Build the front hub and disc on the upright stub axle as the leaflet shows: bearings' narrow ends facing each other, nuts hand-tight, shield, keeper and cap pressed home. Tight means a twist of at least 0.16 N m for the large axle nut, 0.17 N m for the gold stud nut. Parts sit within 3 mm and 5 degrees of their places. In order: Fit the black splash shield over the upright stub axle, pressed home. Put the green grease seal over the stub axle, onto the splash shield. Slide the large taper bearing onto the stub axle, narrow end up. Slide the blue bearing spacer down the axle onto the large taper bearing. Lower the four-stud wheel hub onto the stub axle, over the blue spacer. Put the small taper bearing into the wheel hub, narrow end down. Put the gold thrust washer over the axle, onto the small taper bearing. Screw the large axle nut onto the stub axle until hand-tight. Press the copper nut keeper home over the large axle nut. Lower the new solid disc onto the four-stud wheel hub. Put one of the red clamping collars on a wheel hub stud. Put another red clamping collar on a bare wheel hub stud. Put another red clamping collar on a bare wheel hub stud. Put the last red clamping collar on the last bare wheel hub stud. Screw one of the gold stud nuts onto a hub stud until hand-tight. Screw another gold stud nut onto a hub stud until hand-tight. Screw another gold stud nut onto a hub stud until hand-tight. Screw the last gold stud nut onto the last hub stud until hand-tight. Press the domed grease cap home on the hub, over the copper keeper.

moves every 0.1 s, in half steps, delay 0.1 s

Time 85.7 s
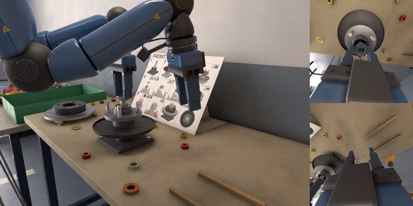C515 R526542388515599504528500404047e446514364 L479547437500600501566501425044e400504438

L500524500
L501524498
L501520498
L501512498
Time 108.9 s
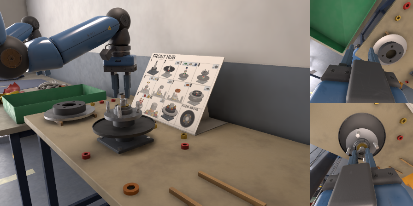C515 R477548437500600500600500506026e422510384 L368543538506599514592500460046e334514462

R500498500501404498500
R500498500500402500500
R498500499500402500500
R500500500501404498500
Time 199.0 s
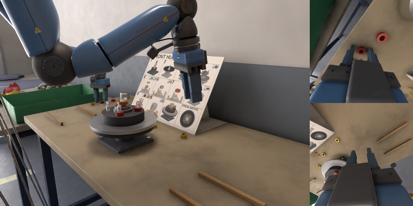C515 R531543405515599504528500404034e451514382 L429586562500600500595500468042e387501499

L500498500500500500460
L500500500500500500460
L500500500500500500460
L500498500500500500460
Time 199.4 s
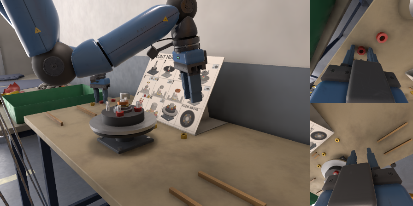C515 R531543405515599504528500404034e451514382 L429586562500600500595500468033e387501499

L500498500
hold
hold
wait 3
L502476496
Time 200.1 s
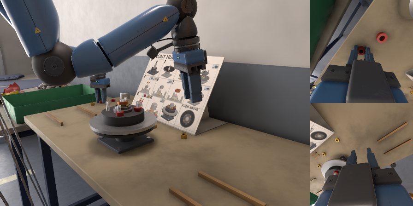C515 R531543405515599504528500404034e451514382 L429585562500600500595500468024e387501499

L506452487
L517450457
L529460428
L537466411
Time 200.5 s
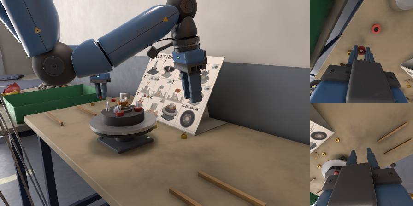C515 R531543406515599504528499404034e451514382 L433576554500600501595500468024e384506490

L540470408
L541472407
L540470408
L538470408
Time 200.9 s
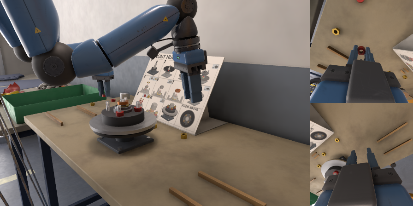C515 R531543405515599504528500404034e451514382 L442569534500600501595500468024e383511479

L538472408
L540472408
L540470408
L540470408
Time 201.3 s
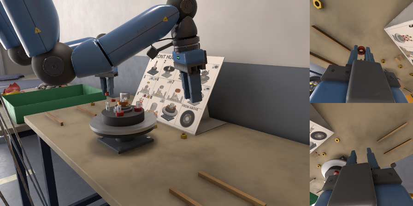C515 R531543405515599504528500404034e451514382 L451562514500600501595500468024e383513471

L540472408
L540470408
L540470408
L540470408
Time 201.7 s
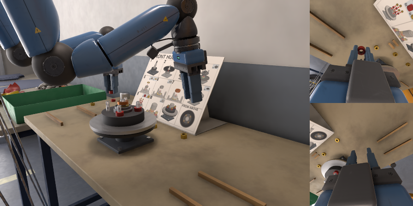C515 R531543405515599504528500404034e451514382 L460556493500600501595500468024e385513466

L539470410
L539470410
L540472408
L540476408
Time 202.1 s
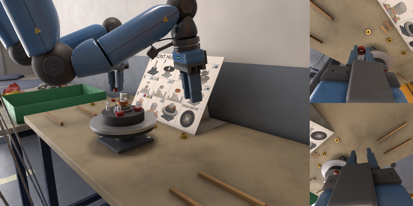C515 R531543405515599504528500404034e451514382 L468550473500600501595500468024e391511461

L540482408
L536492418
L531500429
L524502445
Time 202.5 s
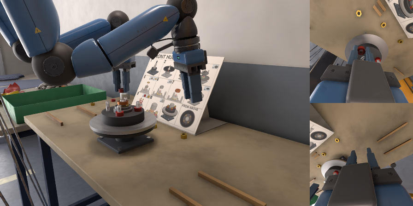C515 R531543405515599504528500404034e451514382 L476548455500600501595500468024e399508456

L516504463
L508502482
hold
hold
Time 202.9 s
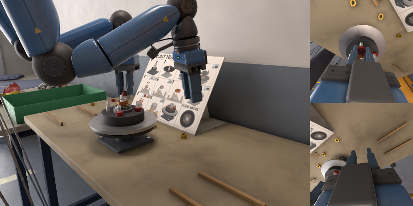C515 R531543405515599504528500404034e451514382 L479548450500600500595500468024e400507454

hold
hold
hold
L500502500
L500506500
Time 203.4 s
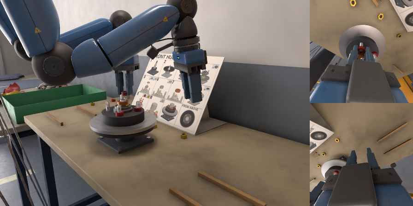C515 R531543405515599504528500404034e451514382 L479548450500600500595500468024e400507454

L501510498
L499510497
L498508499
L500508500
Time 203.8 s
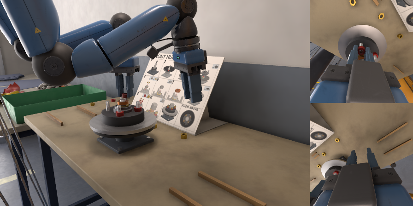C515 R531543405515599504528500404034e451514382 L479550449500600500595500468024e400507454

L500508500
L500508500
L500510500
L500510500
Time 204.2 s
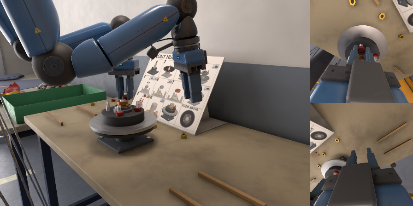C515 R531543405515599504528500404034e451514382 L479553449500600500595500468024e400507454

L500510500
L500510500
L498510499
L498510499
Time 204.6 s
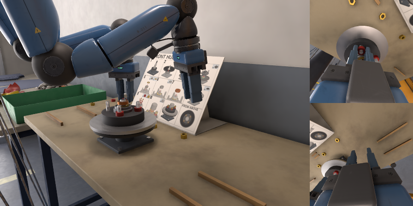C515 R531543405515599504528500404034e451514382 L479555449500600500595500468024e399507454

L500510500
L500512500
L500510500
L500510500
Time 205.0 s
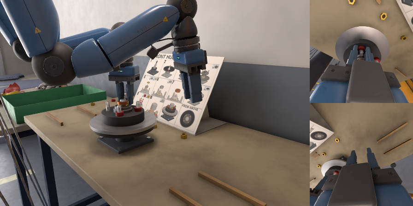C515 R531543405515599504528500404034e451514382 L479557449500600500595500468024e399507454

L500508500
hold
hold
L500502500500500500510
hold
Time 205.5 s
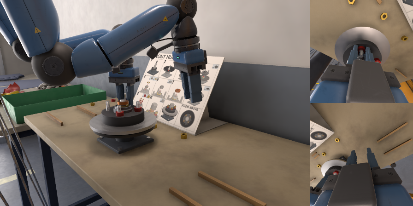C515 R531543405515599504528500404034e451514382 L479558449500600500595500468024e399508454

hold
hold
hold
hold
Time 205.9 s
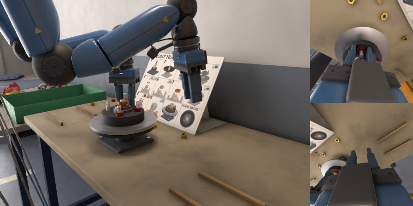C515 R531543405515599504528500404034e451514382 L479559449500600500595500468034e399508454

L498466499
L498436505500500500509
L490440537503504499500
L480460572503510499500
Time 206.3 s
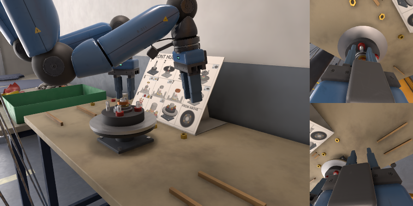C515 R531543405515599504528500404034e451514382 L478549453501600501594500467034e399508455

L473486593503512499500
L471508601505512498500
L470522603507512499500
L471526601505512498500
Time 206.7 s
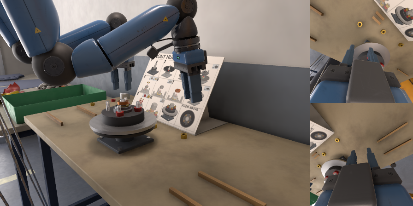C515 R531543406515599504528500404034e451514382 L472549474502600504591499458043e393510461

L473528597505512498500
L473530597505512498500
L472530599505512498500
L471528601505512498500
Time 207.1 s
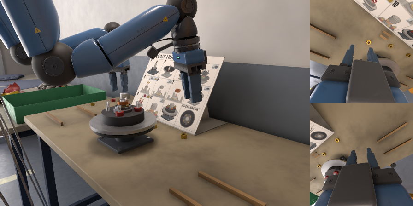C515 R531543405515599504528500404034e451514382 L466555493504600506587499451043e389511465

L471528601505512498500
L472530599505512498500
L473528597505512498500
L472528599506512496500
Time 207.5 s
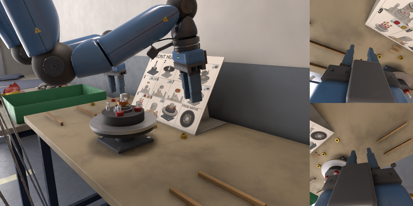C515 R531543405515599504528500404034e451514382 L459562518507599509581500442043e386511473

L474528600506512496500
L475528598506512496500
L475528598506512496500
L472526599503512497500
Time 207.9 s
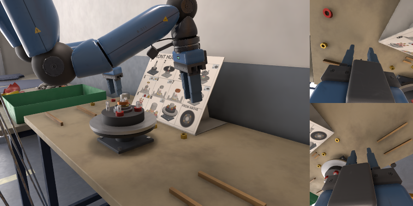C515 R531543405515599504528500404034e451514382 L453569540511599512575500434043e386509481

L472526599503512497500
L475528598506512496500
L478526591506512496500
L479522583503510497500
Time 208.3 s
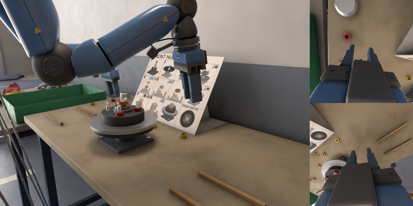C515 R531543405515599504528500404034e451514382 L447575562514598513569500427043e389504493

L484516563503506497500
L489510541503504499500
L494504519
L498498505
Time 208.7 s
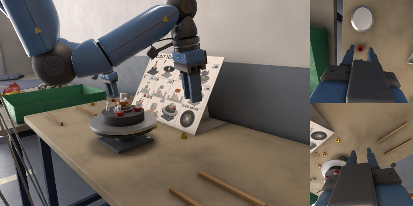C515 R531543406515599504528500404034e451514382 L444578572515598514566500425043e390499501

L500498500
hold
L502502501
L502516501
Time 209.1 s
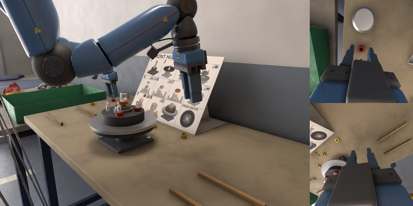C515 R531543405515599504528500404034e451514382 L444578572515598514566500425043e391498501

L500528500
L500530500
L500524500
L500510500
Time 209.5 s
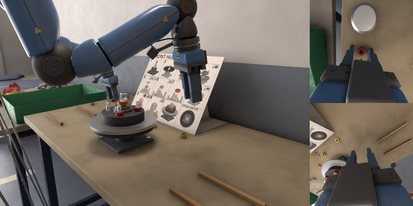C515 R531543406515599504528500404034e451514382 L445584572515598514566500425043e393496504

hold
hold
L498500499500500500460
L500500500500500500460
L500500500498500499460
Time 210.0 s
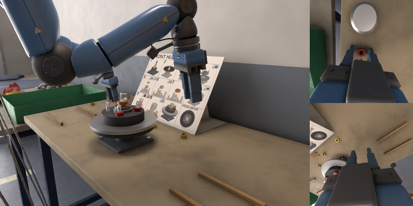C515 R531543405515599504528500404034e451514382 L445585572515598514566500425043e393496504

hold
L500500500500500500470
hold
hold
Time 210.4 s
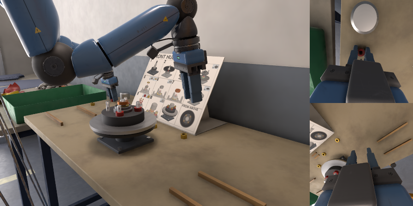C515 R531543405515599504528500404034e451514382 L445585572516598513566500425023e393495505

hold
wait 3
L500476496
L501452487500502500500
L507452453500508500500
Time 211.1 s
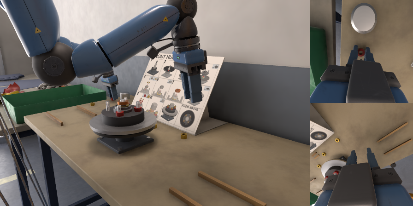C515 R531543406515599504528500404034e451514382 L445580571516598513566500424023e390499501

L513462421500514500500
L514468403500518500500
L517470401500518500500
L518474399500518500500
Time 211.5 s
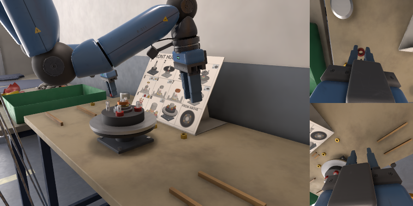C515 R531543405515599504528500404034e451514382 L448572552517598512556500417023e384508485

L518476399498518499500
L516474398497516501500
L515474400497516501500
L516474398498518499500
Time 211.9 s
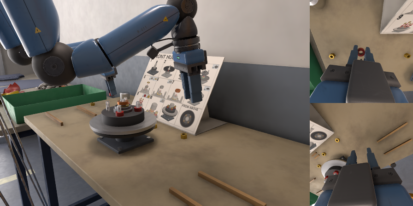C515 R531543406515599504528500404034e451514382 L451567532518598510547500412023e380512476

L518474399500518500500
L518474399500518500500
L516474398498518499500
L516474398497518501500
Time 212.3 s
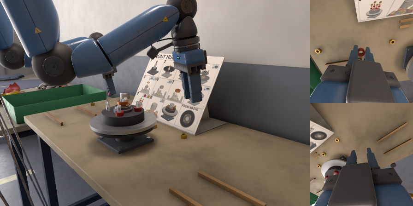C515 R531543405515599504528500404034e451514382 L456560508520598507533500406023e374515465

L518472399497518501500
L517472401498518499500
L517474401500516500500
L516474398500516500500
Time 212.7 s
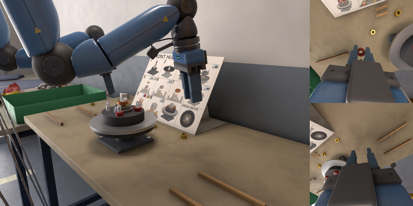C515 R531543405515599504528500404034e451514382 L459555488521598505522500402023e373516462

L516474398497518501500
L518474399497518501500
L517474401498518499500
L516478398498518499500
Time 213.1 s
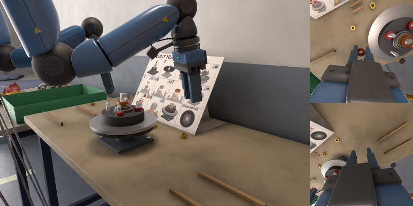C515 R531543405515599504528500404034e451514382 L463549466521598502509500400023e374516458

L518484399500518500500
L516492409500516500500
L513500421497512501500
L509504439497508501500
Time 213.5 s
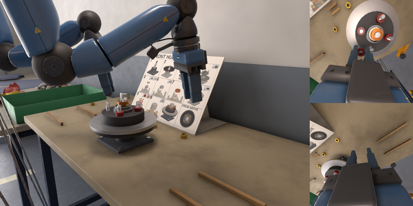C515 R531543405515599504528500404034e451514382 L466547443521598499496500400023e379515454

L507504459
L504502480
hold
hold
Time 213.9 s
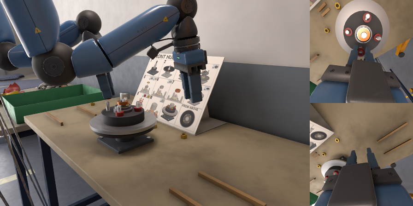C515 R531543405515599504528500404034e451514382 L467547438520598499494500400023e380514452

hold
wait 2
L498504499
L498510499
L500510500
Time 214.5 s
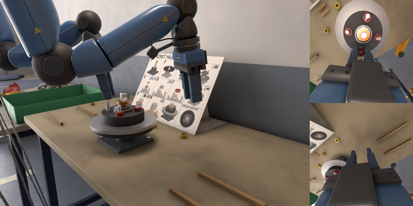C515 R531543405515599504528500404034e451514382 L467548438520598498494500400023e380514452

L500508500
L500508500
L500508500
L500508500
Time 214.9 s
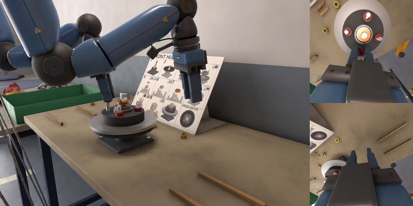C515 R531543405515599504528500404034e451514382 L467550438520598498494500400023e380515452

L500510500
L500512500
L500512500
L500510500
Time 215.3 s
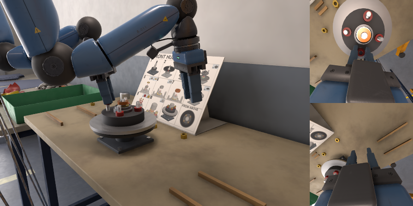C515 R531543405515599504528500404034e451514382 L467553438520598499494500400023e379515453

L500510500
L500510500
L500510500
L500512500
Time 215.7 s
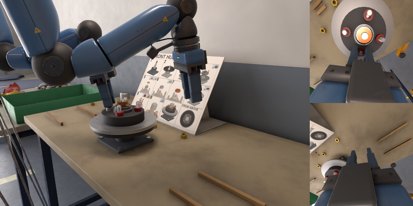C515 R531543405515599504528500404034e451514382 L467555438520598498494500400023e378515453

L500512500
L500510500
L500508500
L500506500
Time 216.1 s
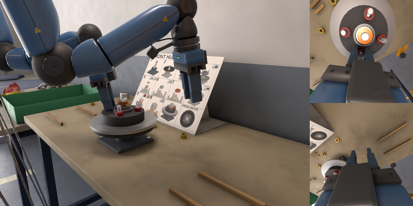C515 R531543405515599504528500404034e451514382 L467557438520598498494500400023e378515453

hold
hold
L500502500500500500511
hold
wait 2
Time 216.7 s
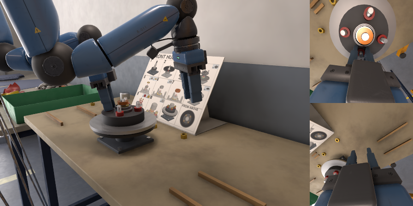C515 R531543405515599504528500404034e451514382 L467558438521598498494500400023e378515453

hold
hold
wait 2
L500466500
L498438505500498500505
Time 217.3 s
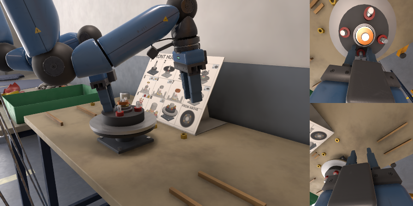C515 R531543405515599504528500404034e451514382 L467558438520598498494500400034e378515453

L487442536499490502500
L473462567500480504500
L462482586500474504500
L458500595500470504500
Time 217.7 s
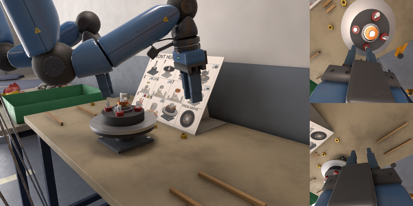C515 R531543405515599504528500404034e451514382 L464547445519598500502499400039e378515454

L457514599499470506500
L459522598499470506500
L461528594500470504500
L462530592500470504500
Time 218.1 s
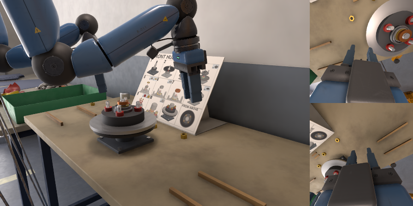C515 R531543406515599504528500404034e451514382 L455549466515599502524499403039e371516458

L461532594499470506500
L460532596499470506500
L458534595500470504500
L459534593500472504500
